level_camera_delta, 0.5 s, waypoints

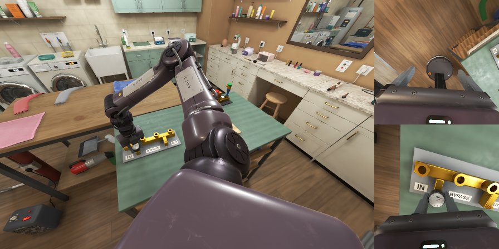R -269 553 395, 0 100 0, 74 0 67, 39. L -423 281 -39, 0 100 0, 34 0 94, 110. Base. Head -70 44. Camera 615, 0 69 72, 100 0 0

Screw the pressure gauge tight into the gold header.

R500500500500617500490 L500501500500500500500 B500501500 E502500
